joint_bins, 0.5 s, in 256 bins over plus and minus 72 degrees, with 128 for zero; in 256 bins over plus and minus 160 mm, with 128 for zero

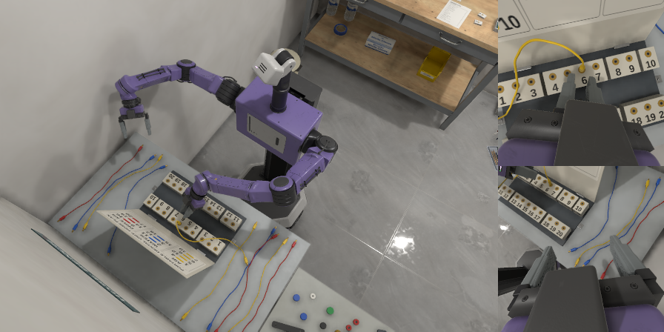R joints 150 109 56 103 -38 -104 -10, 447 -470 1115, 48 49 -73, 72 -69 1, 94. L joints 108 1 64 85 -91 -62 91, 576 -107 978, 58 -17 -80, -35 -93 -5, 21. Torso joints 774. Base. Camera 829 405 2477, -36 -25 -90, -59 81 1

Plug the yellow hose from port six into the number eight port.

128 128 128 128 128 128 128 255 137 143 127 136 153 97 60 137 128 128 128 128
